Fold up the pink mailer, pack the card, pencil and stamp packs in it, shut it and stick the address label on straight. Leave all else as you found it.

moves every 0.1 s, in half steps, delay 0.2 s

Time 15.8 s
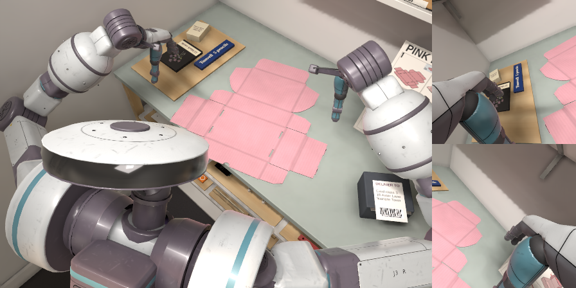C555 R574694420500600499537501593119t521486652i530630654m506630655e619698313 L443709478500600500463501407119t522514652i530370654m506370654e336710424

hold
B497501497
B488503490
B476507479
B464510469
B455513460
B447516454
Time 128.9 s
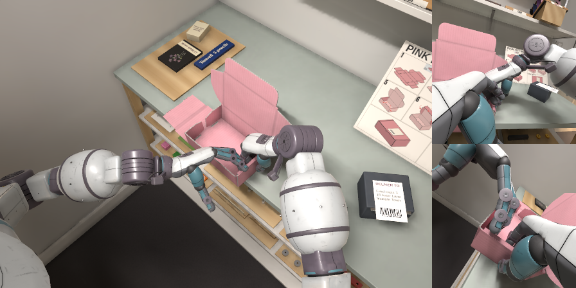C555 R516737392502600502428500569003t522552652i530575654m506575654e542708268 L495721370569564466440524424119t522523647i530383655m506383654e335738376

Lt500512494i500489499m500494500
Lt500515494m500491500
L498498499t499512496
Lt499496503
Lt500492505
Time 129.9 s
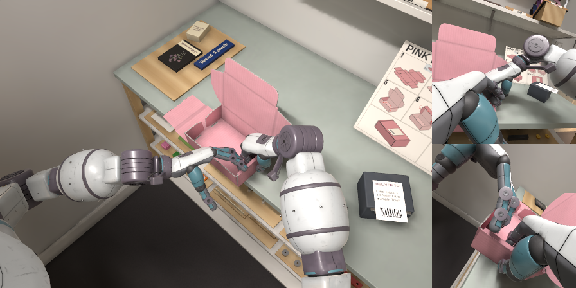C555 R516738392502600502428500569003t522552652i530575654m506575654e542708268 L495721370569564466440524424114t521516651i530382655m506382654e335738376

hold
Lt500495500
Rt501519492i500486495m500494497 L499500502t500493501i500505500m500503500
Rt501515494i500489496m500496498 L500502504501500498500t500484502i500511501m500506500
R500504500t500512496i500491497m500497499 L500502506503502499500t500499500i500499500m499500500
R500512500t500510496i499492497 L499502508503504499500t500504499m500497500
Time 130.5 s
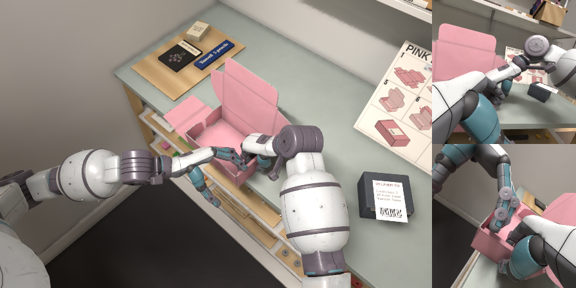C555 R516738392502600502428500569003t522551652i530575654m506575654e542708268 L495721370569564466440524424100t521503653i530383655m506382654e335738376

R500518500t500509497i499493498m500498499 L498502506
R500526500t500508497i500494498 L497506503501502498500
R502532501t500507498i500495499
R502532501m500499500 L499504504500502500500
R502530501t501508498i500496499m500498500
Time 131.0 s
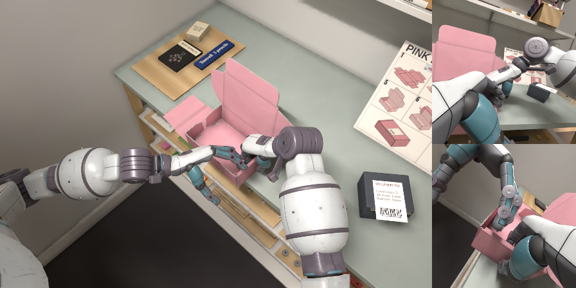C555 R515739392502600502428500569004t521551652i529575654m505575653e542709267 L494721371569564466439526425099t521502653i530382655m506382654e333736377

R502530501
hold
hold
Rt501508498
hold
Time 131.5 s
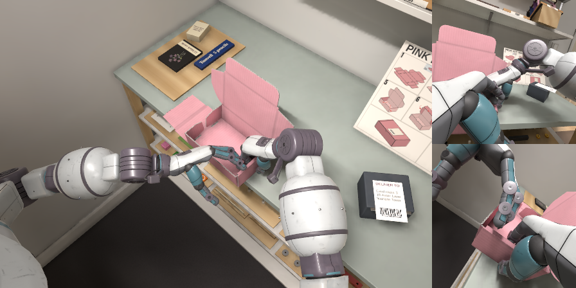C555 R515740393501600503428499569005t521549653i530574653m505574654e542710267 L494721371569564466438527426100t521502653i530382655m506382654e332736377

hold
Rt501508497 L505504504
L507506505
L505504504
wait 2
L501508503
L501514503
